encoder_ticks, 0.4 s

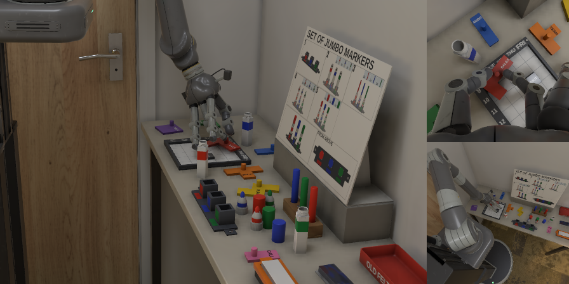R joints -56 67 -16 112 76 -21 105, 516 209 56, 48 -24 -84, -49 -87 -3, 21, tips 0 -24 176, 30 125 157, 0 21 178, -30 125 157. Torso joints 969. Base. Camera 328 -1582 691, 8 93 -35, 100 -8 3
1411,2813,1868,3324,2911,1811,3239,21,0,-24,176,30,125,157,0,21,178,-30,125,157,969,0,0,2048

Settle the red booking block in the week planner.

1415,2828,1874,3313,2905,1805,3250,14,0,-20,175,30,125,157,0,17,178,-30,124,156,969,0,0,2048
